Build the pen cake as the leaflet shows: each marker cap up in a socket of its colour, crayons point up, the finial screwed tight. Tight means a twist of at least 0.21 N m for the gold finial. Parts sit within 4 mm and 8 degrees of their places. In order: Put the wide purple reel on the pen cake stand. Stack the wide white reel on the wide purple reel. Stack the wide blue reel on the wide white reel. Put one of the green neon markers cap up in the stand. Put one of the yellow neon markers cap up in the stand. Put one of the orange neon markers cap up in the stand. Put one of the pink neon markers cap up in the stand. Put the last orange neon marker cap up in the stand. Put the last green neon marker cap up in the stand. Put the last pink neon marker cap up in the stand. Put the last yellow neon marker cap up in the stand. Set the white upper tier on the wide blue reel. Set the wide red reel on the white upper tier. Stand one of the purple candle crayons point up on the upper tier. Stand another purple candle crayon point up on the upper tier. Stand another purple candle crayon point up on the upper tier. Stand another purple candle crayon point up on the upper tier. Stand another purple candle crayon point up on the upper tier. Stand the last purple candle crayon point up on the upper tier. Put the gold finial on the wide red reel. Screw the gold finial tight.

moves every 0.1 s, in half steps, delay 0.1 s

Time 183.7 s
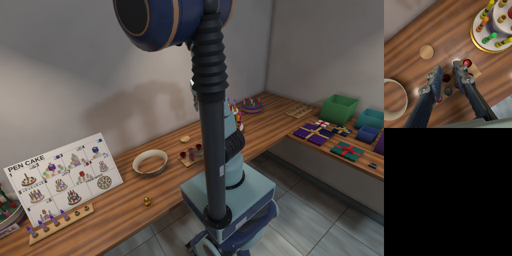C532 R490626496492595530597500526026e502515398

R397518425499476502500
R401516426498478501500
R401518426498478501500
R399518425500476500500
R398518423500476500500
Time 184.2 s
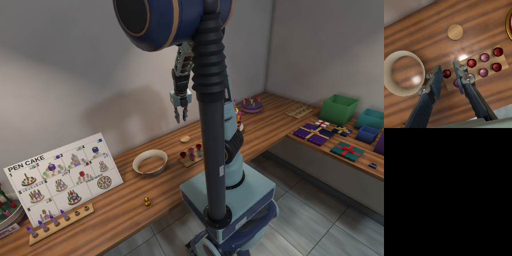C532 R463631476486595527589500546026e504514391

R398518423499478502500
R399518425499478502500
R400516423498476501500
R400516423498476501500e459506490
R401518426499478502500e453508490
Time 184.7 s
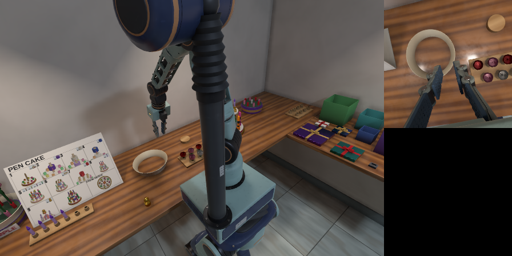C532 R436636454480595523577500564026e497515388

R397518425499478502500
R403516427500478500500
R403516427500476500500
R399516425499476502500
R399518425499478502500
